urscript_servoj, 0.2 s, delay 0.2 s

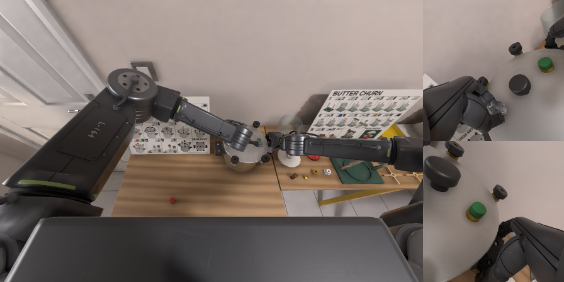R joints 80 65 -122 116 18 -45 89, 460 -275 104, 0 0 -100, 100 2 0, 66, tips 11 0 104, 19 78 105, 5 78 105, -9 36 47, -18 35 42. L joints 88 -1 -117 98 45 -75 114, 451 -95 159, 0 0 -100, -100 3 0, 14, tips 13 -25 104, 14 -54 105, 5 -50 104, -9 -36 47, -18 -35 43. Torso joints 884. Base. Head 0 58. Camera 122 0 690, 53 0 -85, 0 -100 0
servoj([1.4046, 1.1349, -2.1333, 2.0169, 0.3203, -0.7830, 1.5605]) # right
rq_move(46) # right
set_thumb([0.011, 0.000, 0.104]) # right
set_index([0.019, 0.078, 0.105]) # right
set_middle([0.005, 0.078, 0.105]) # right
set_ring([-0.009, 0.036, 0.047]) # right
set_little([-0.018, 0.035, 0.042]) # right
servoj([1.5318, -0.0178, -2.0450, 1.7160, 0.7913, -1.3076, 1.9825]) # left
rq_move(209) # left
set_thumb([0.013, -0.025, 0.104]) # left
set_index([0.014, -0.054, 0.105]) # left
set_middle([0.005, -0.050, 0.104]) # left
set_ring([-0.009, -0.036, 0.047]) # left
set_little([-0.018, -0.035, 0.043]) # left
set_torso([0.884])
set_base([0.000, 0.000, 0.0000])
set_head([-0.0014, 1.0121])

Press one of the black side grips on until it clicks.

servoj([1.4061, 1.1334, -2.1327, 2.0188, 0.3237, -0.7849, 1.5609]) # right
rq_move(93) # right
set_thumb([0.016, 0.035, 0.100]) # right
set_index([0.019, 0.060, 0.105]) # right
set_middle([0.005, 0.063, 0.103]) # right
servoj([1.5302, -0.0223, -2.0412, 1.7101, 0.7913, -1.3011, 1.9799]) # left
rq_move(199) # left
set_thumb([0.013, -0.024, 0.104]) # left
set_index([0.014, -0.057, 0.106]) # left
set_middle([0.005, -0.051, 0.104]) # left
set_ring([-0.009, -0.036, 0.046]) # left
set_little([-0.018, -0.034, 0.044]) # left
set_base([0.000, 0.000, 0.0002])
